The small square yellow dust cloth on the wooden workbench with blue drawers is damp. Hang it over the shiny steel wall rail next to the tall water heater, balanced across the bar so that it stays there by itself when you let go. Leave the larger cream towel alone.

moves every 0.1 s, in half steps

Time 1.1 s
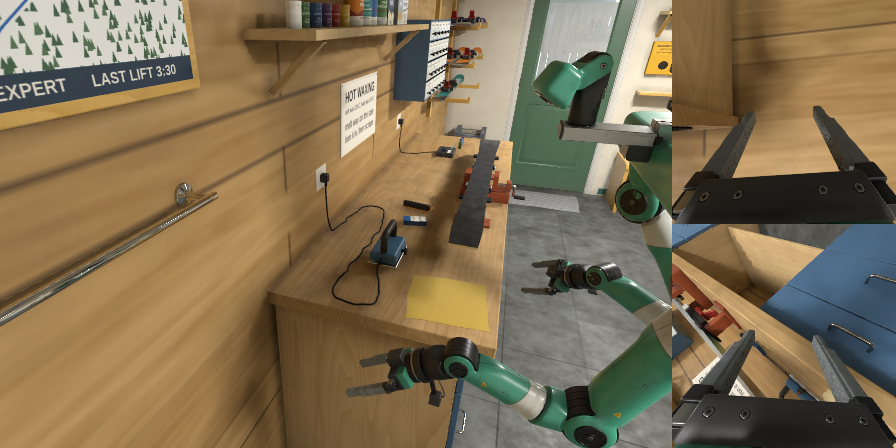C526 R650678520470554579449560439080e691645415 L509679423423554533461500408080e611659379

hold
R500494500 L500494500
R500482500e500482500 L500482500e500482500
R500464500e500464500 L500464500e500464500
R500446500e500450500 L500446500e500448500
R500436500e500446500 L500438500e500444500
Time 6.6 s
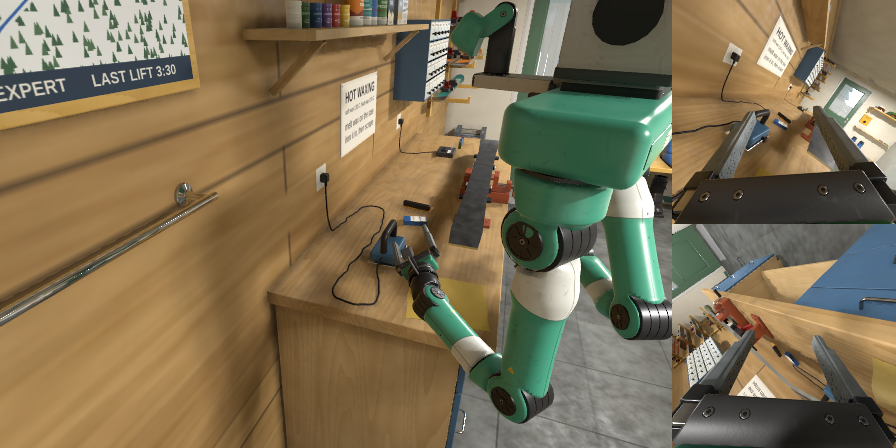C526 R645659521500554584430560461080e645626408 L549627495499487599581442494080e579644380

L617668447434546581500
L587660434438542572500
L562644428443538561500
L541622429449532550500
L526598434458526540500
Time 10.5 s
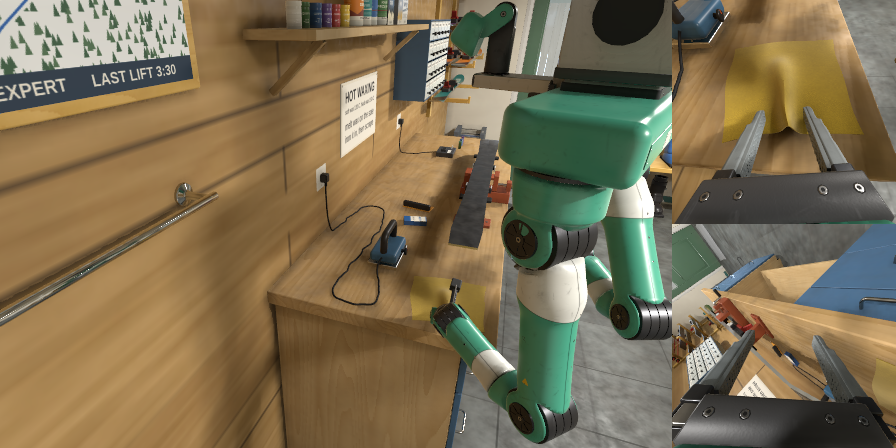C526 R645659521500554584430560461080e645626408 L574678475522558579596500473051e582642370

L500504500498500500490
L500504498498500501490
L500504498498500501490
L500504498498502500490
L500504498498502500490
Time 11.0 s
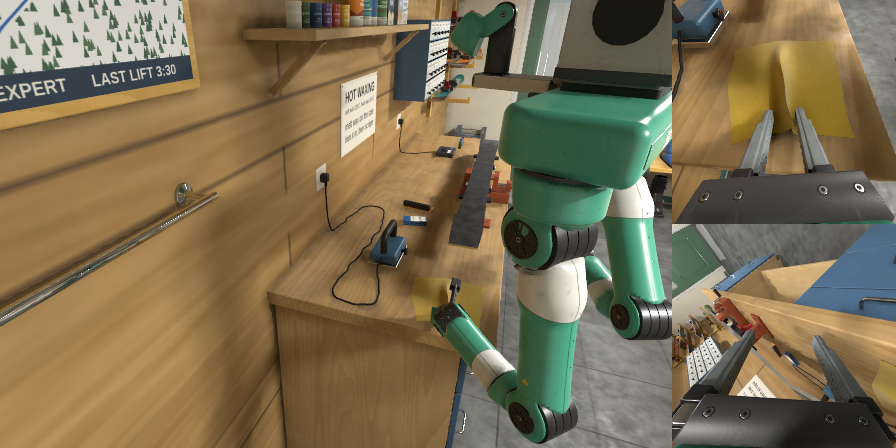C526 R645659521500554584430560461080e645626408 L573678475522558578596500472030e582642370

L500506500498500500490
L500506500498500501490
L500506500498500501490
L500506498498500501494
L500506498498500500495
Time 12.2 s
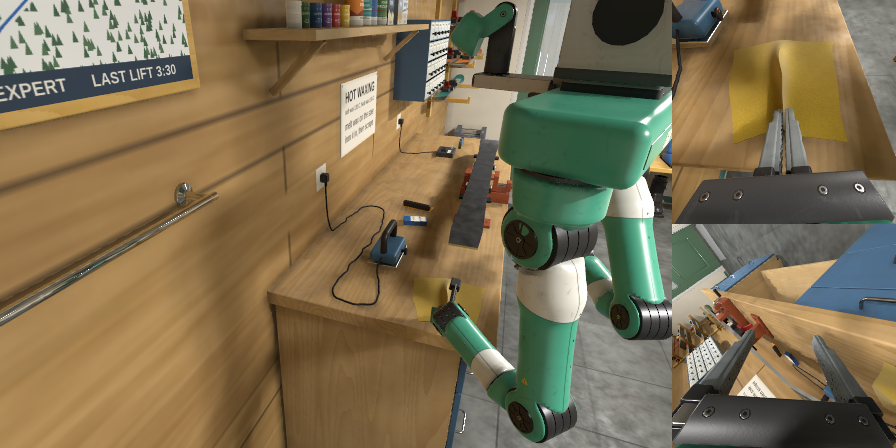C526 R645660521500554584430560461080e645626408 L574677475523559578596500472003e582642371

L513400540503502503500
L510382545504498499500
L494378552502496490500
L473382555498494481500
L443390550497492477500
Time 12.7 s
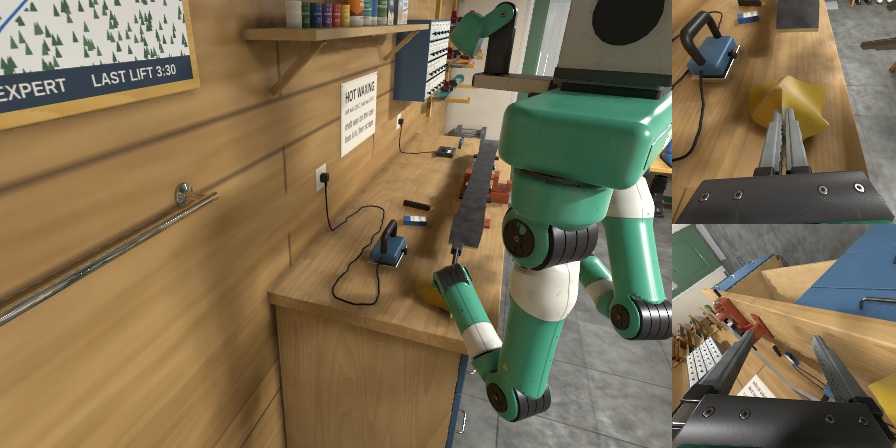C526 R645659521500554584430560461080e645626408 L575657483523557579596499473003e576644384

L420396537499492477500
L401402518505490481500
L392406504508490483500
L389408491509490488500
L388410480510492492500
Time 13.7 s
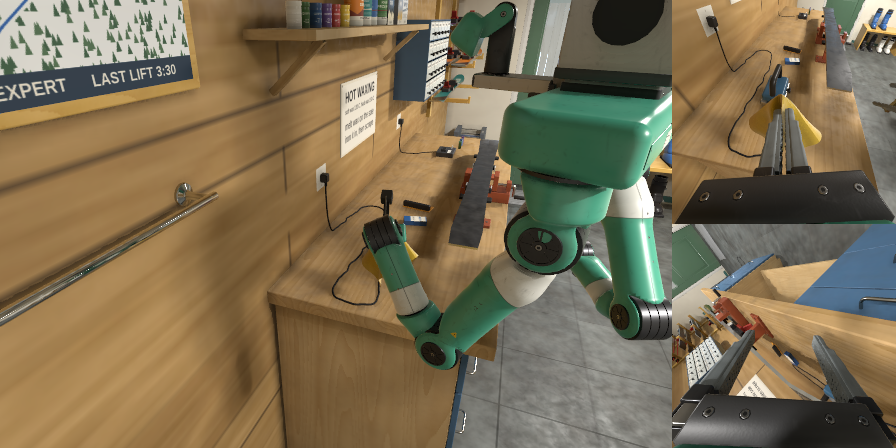C526 R645659521500554584430560461080e645626408 L532617481520545587598486484003e547636405

L397418439507486512500
L398416437507484514500
L399412438507480516500
L403406441508478518500
L404400445508476518500
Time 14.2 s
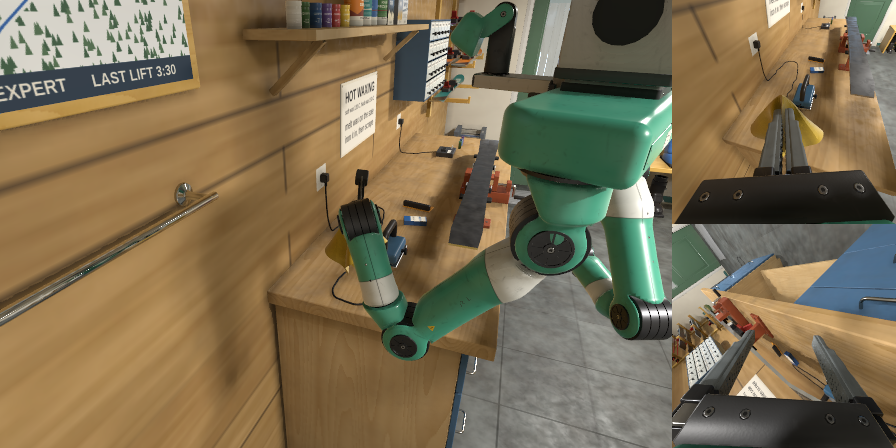C526 R645659521500554584430560461080e645626408 L511599468505542591600497496003e530627402

L405398449509474516500
L406396452507472514500
L408394452508470510500
L411392451507470506500
L414390447508470502500
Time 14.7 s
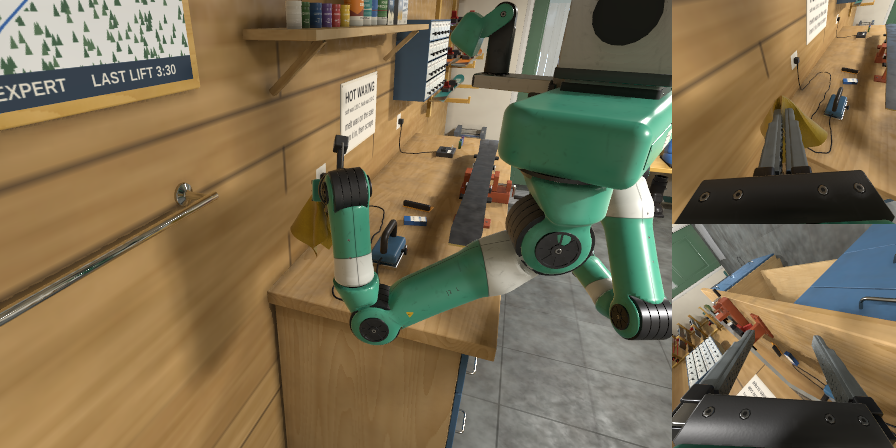C526 R645659521500554584430560461080e645626408 L493579458486537592599505513003e514612397

L418388446506470499500
L422386447507472497500
L426384448507472496500
L428382448507474496500
L430382447505474497500
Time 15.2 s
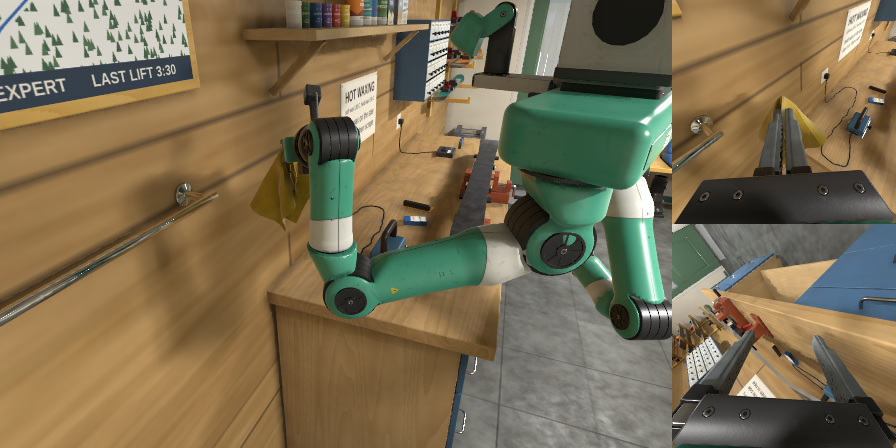C526 R645659521500554584430560461080e645626408 L475554447467534588594502534003e503591390

L428384446504472499500
L422390445502468499500
L411402440503462497500
L400416434501458496500
L394434426501454494500
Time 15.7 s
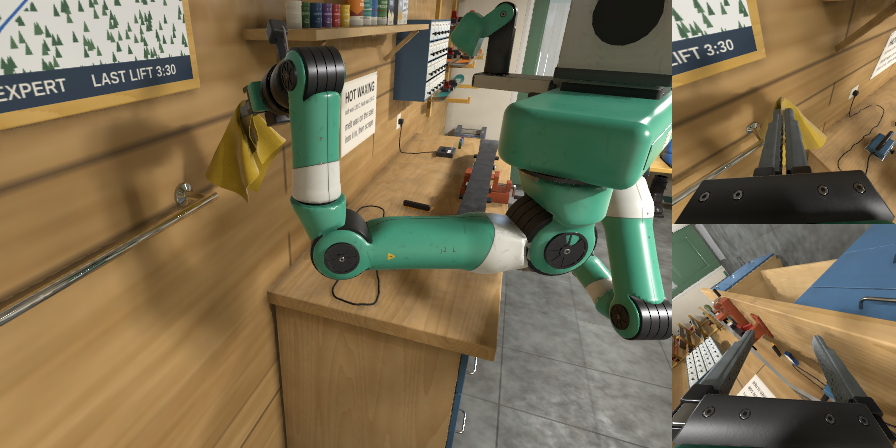C526 R645659521500554584430560461080e645626408 L458532435449533579584499554003e499569384

L393448422499452494500
L398464417496450493500
L403476412492450492500
L410490409490452491500
L420500412487456493500
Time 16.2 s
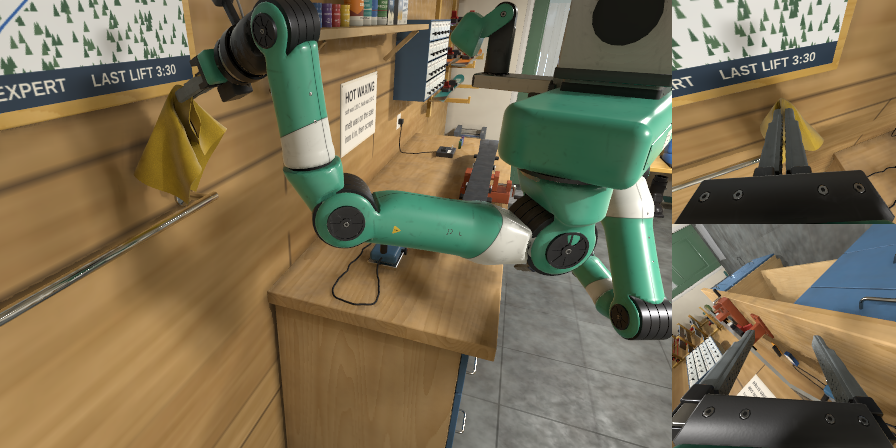C526 R645659521500554584430560461080e645626408 L439524420430539560564497577003e500555382

L433508419485462492500
L448512433485468492500
L467510455
L483508476495488497500
hold
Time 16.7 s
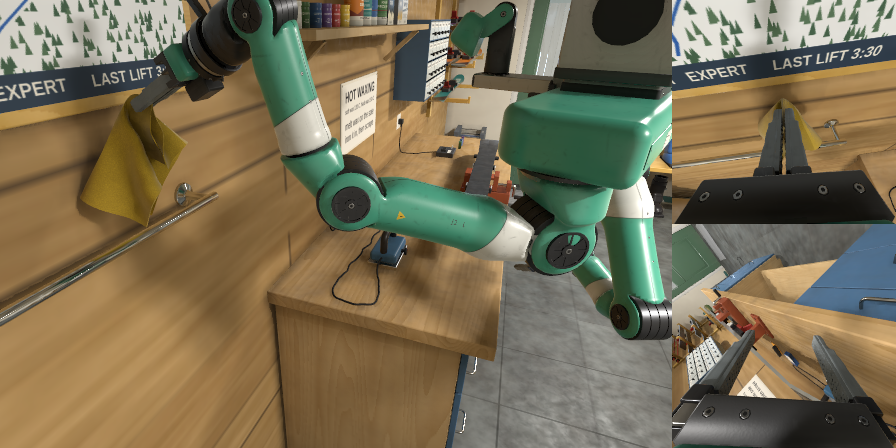C526 R645659521500554584430560461080e645626408 L427525405421547539545501589003e502549382

L499502498
hold
hold
hold
L482508506
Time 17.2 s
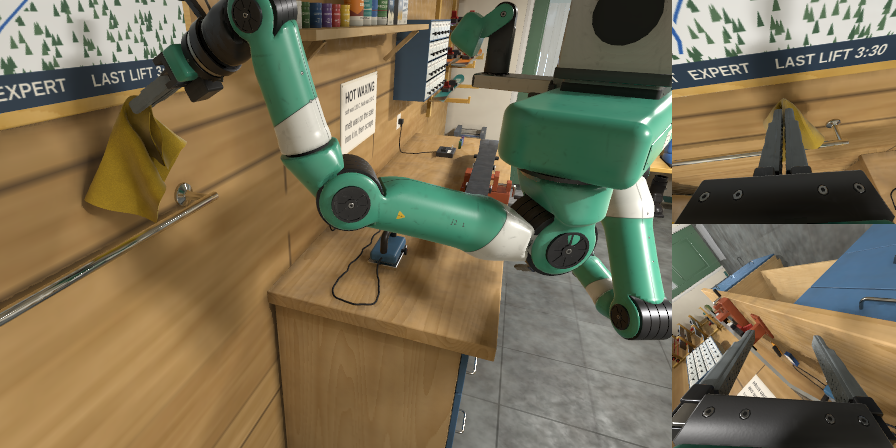C526 R645659521500554584430560461080e645626408 L427525405421547538544501590003e502549382

L464518512499500498500
L445528518
L436536518499500496500
L439548517499498496500
L450560513497498493500
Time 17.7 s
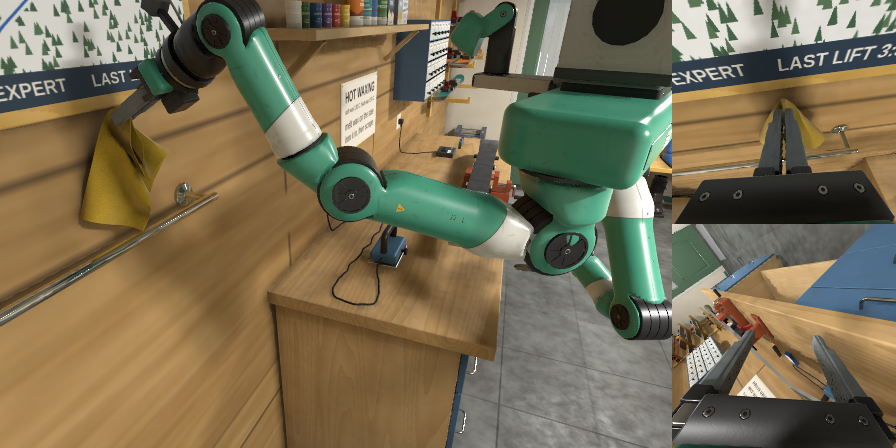C526 R645659521500554584430560461080e645626408 L417531408422550538544501590003e502547385

L465574510
L478586505497500495500
L489592504
L495592503499500498500
L500592500499500498500
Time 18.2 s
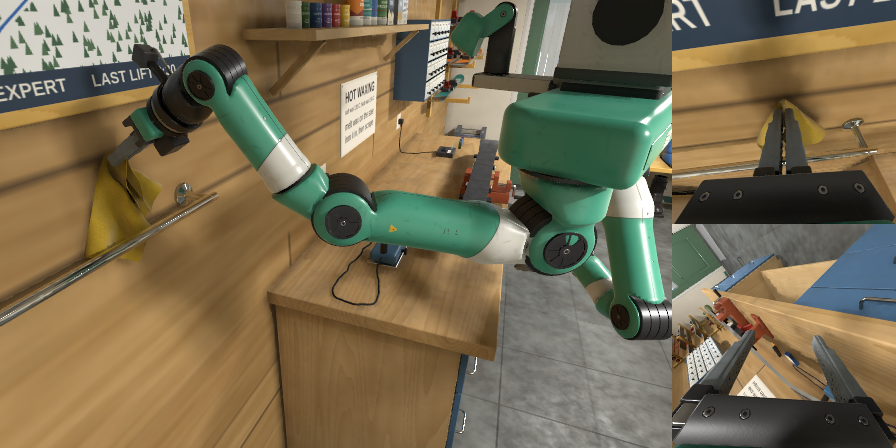C526 R645659521500554584430560461080e645626408 L412548410423553537544501590003e500560386

L502592499
L505588497
L507580496
L518560492503500505500
L529538488506500510500
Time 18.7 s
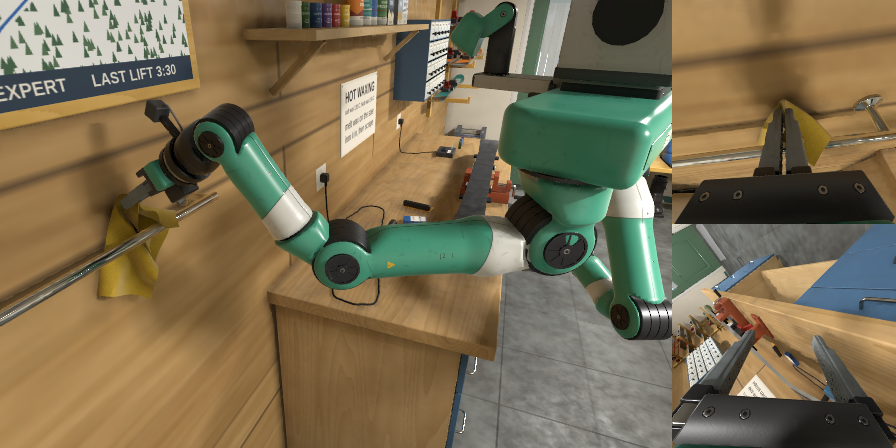C526 R645659521500554584430560461080e645626408 L413564409424553537544501590003e500577386

L541518483507500514500
L546506480509500516500
L546504480508500518500
L545510482510500519500
L541520483510500517500
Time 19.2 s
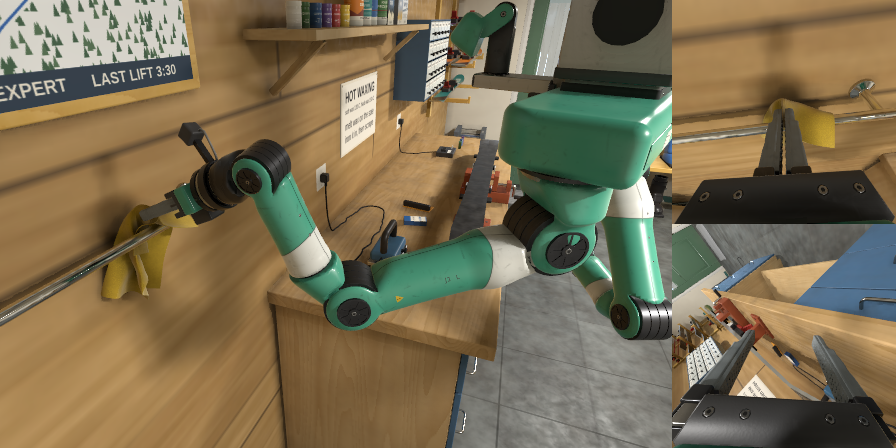C526 R645659521500554584430560461080e645626408 L422568405418541539543501590003e504594382

L536530486509502516500
L530534486509502516500
L525538489509502516500
L518540494507500516500
L511542496507500514500
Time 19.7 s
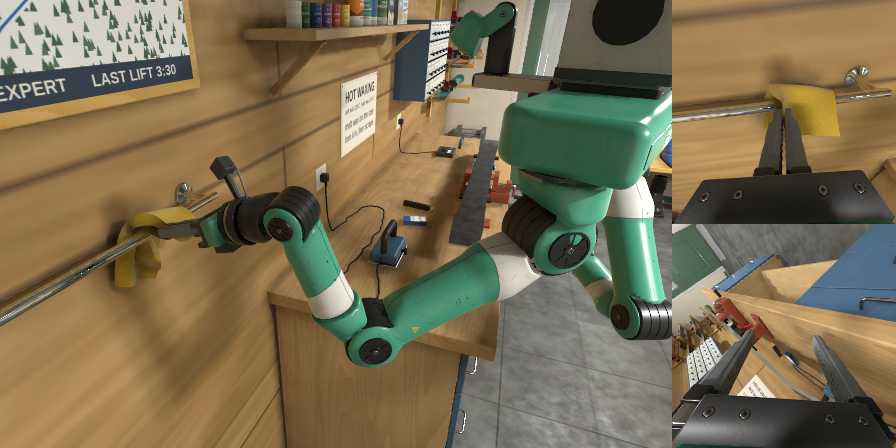C526 R645659521500554584430560461080e645626408 L429575402414528542544500590003e512609379

L506544499507500514500
L502542499507500514500
L502538499506500512500
L500530498504500509500
hold
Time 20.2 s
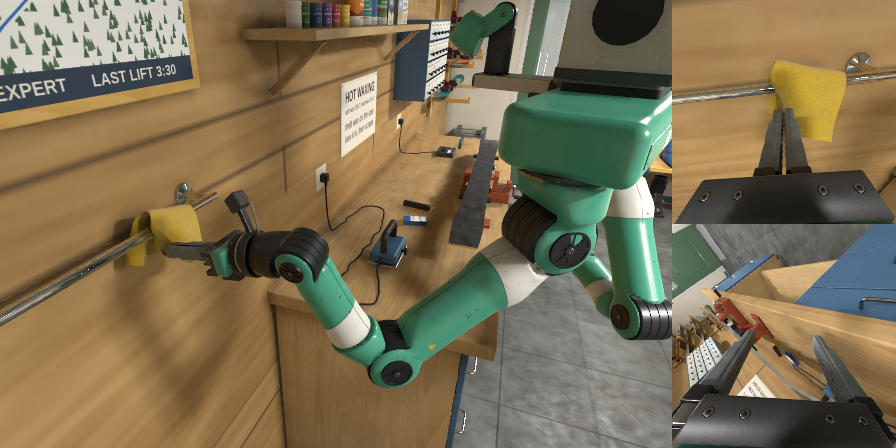C526 R645659521500554584430560461080e645626408 L430583402412519543544500590003e520619379

L500508500
hold
L500502500
hold
hold
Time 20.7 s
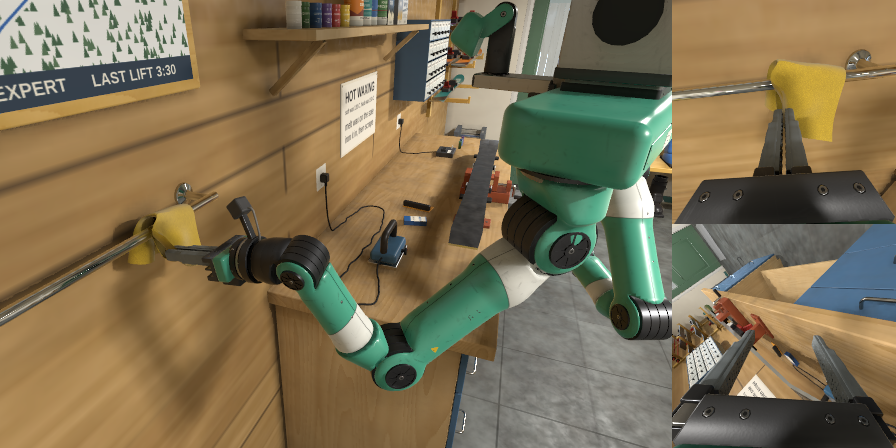C526 R645659521500554584430560461080e645626408 L430584402411517543544501590003e521621379

hold
hold
hold
hold
hold
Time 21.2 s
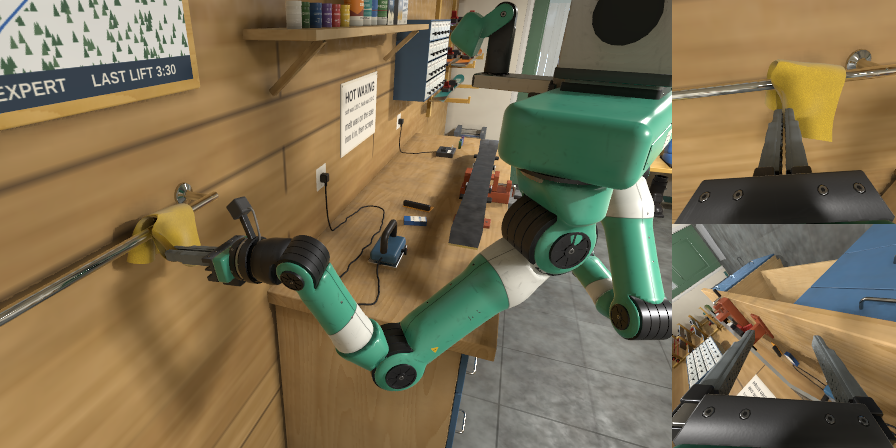C526 R645659521500554584430560461080e645626408 L430584402411517543544500590003e521621379

hold
hold
L502500500500500500512
L502500499500500500526
L502500499
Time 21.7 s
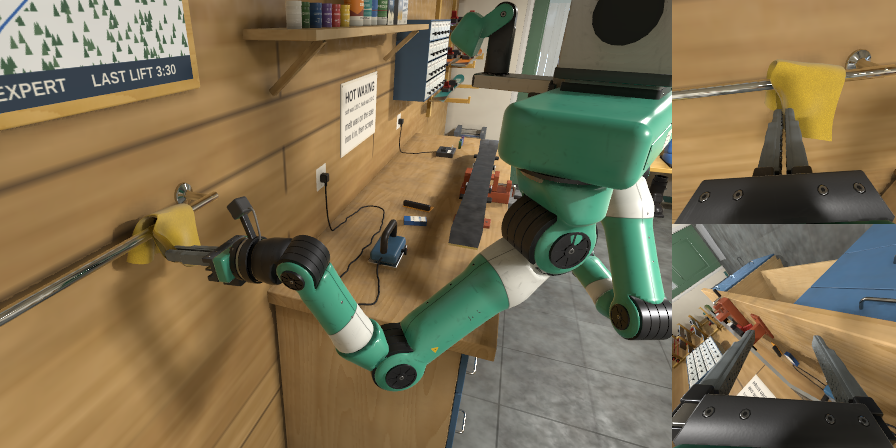C526 R645659521500554584430560461080e645626408 L430584402411517543544501590010e521621379

L502498499500500500532
L505498497
L507498497500500500516
L507498496
L510498494500500500509
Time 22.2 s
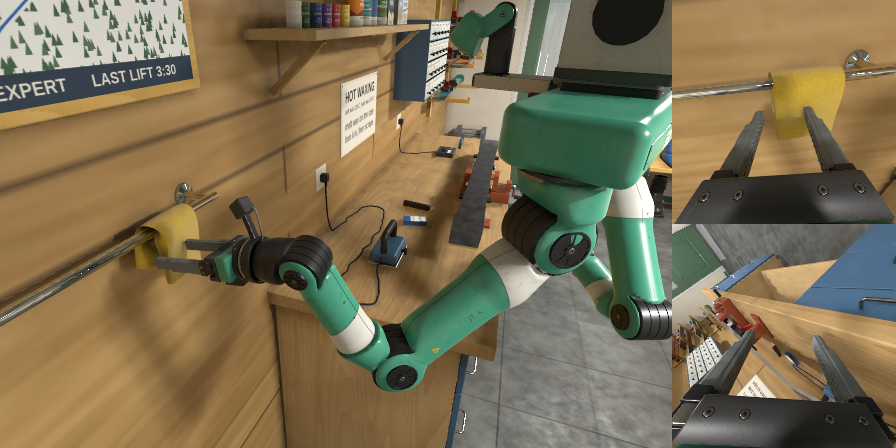C526 R645659521500554584430560461080e645626408 L431584402411517543544501590055e521621379

L521498490
L536496486499500498505
L554494480499500496500
L566492474497502493506
L573492470497502493500
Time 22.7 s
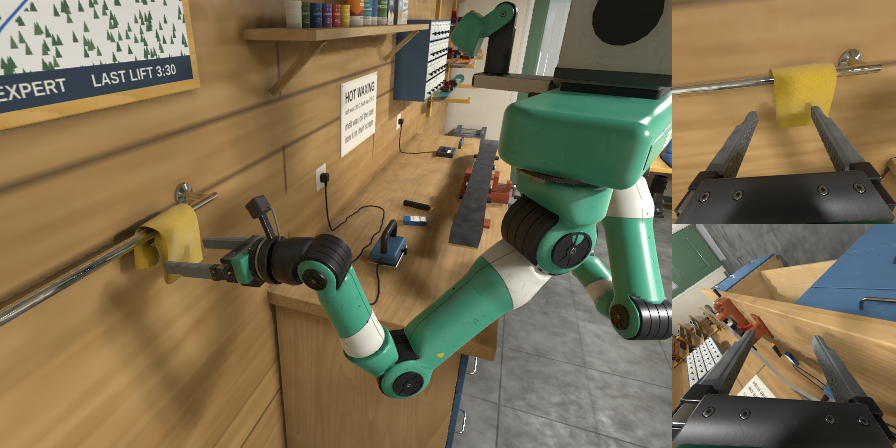C526 R645659521500554584430560461080e645626408 L439583398412519543544500590075e523622376

L575492468497502493505
L575492468497500493500
L571492469497500493500
L550494479
hold
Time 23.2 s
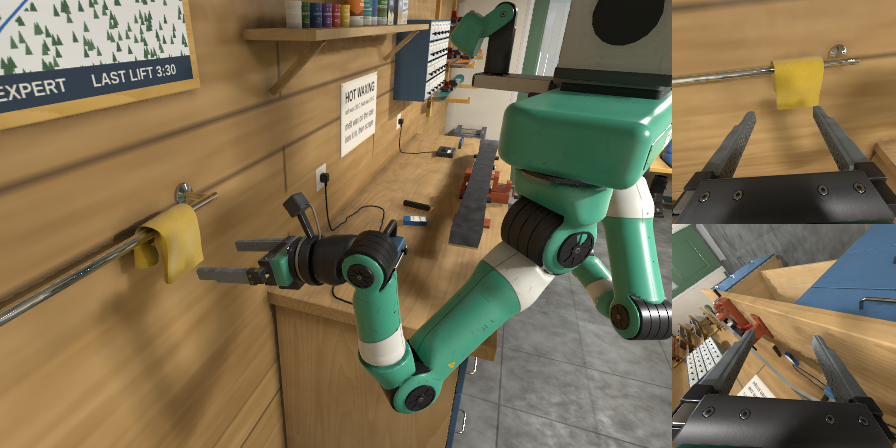C526 R645659521500554584430560461080e645626408 L452581392412523542544500590080e525623370

hold
L502500499
hold
hold
hold
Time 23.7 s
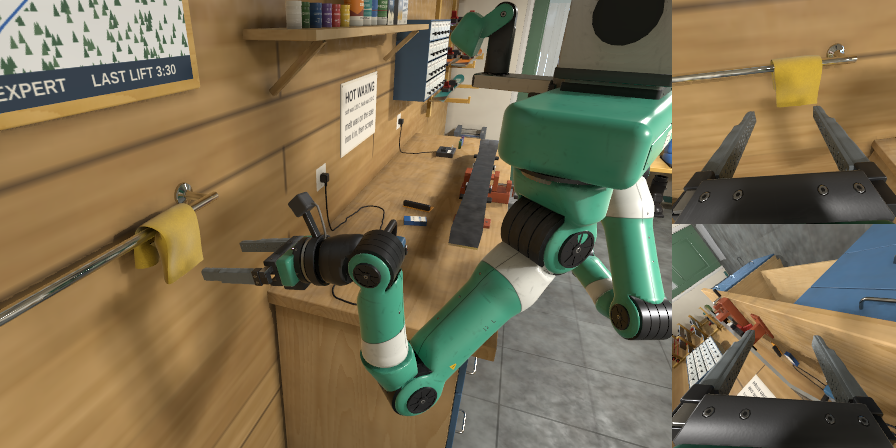C526 R645659521500554584430560461080e645626408 L454581391413524543544500590080e525623369

hold
hold
hold
hold
hold
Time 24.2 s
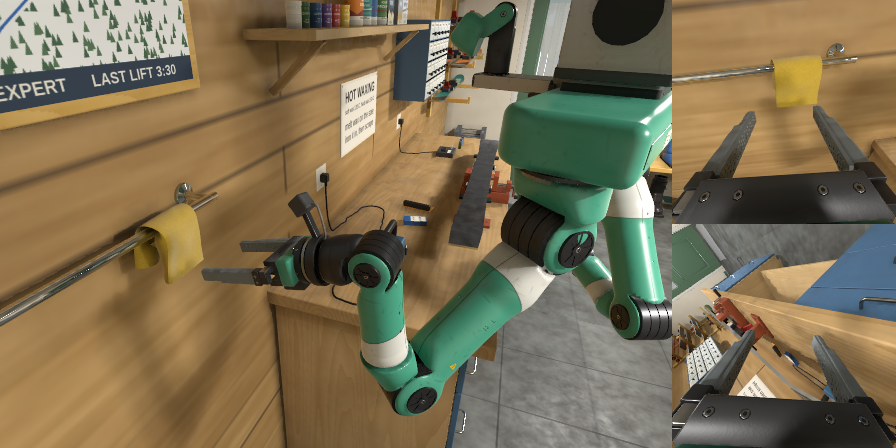C526 R645659521500554584430560461080e645626408 L454581391413524543544500590080e525623369

done
